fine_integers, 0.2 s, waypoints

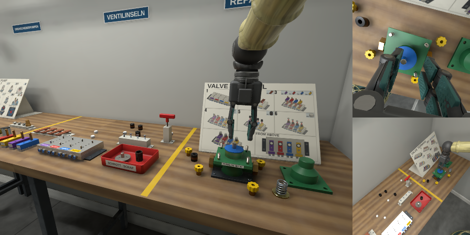R 832 -153 142, 0 1 -100, 17 -98 -1, 39. Base. Camera 308 -229 321, 84 48 -26, 49 -87 -1
83238,-15300,14244,-31236,-2726,28,3925,0,0,0

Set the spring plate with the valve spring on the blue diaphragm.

81621,-19524,13615,-31233,-2726,30,4531,-9,0,6
